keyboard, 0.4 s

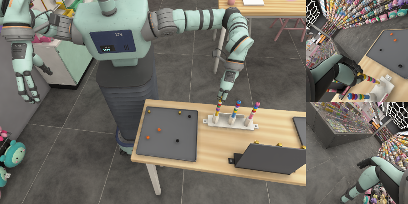R -323 341 348, 0 100 0, -3 0 -100, 81, tips 13 -10 103, 18 89 104, 3 90 105. L 218 603 486, 0 100 1, 35 -1 94, 5, tips 13 -30 104, 21 -47 106, 5 -49 105. Base. Camera 1592, -7 78 62, 100 9 0

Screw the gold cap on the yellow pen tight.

L> f1 s1 e46 j1 x5
